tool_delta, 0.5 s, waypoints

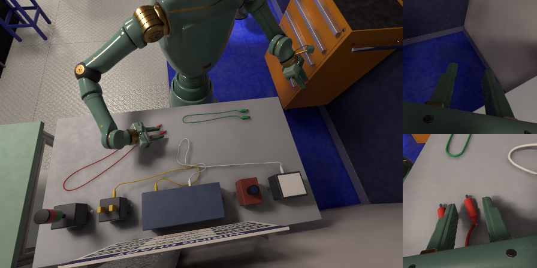R -163 815 348, 72 57 40, 48 0 -87, 33. L 498 669 548, 72 57 -39, -47 -2 -88, 33. Base. Camera 840, 4 92 39, 100 -4 0

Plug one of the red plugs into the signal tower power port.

R489500516500500500500 L500500500 B500500500
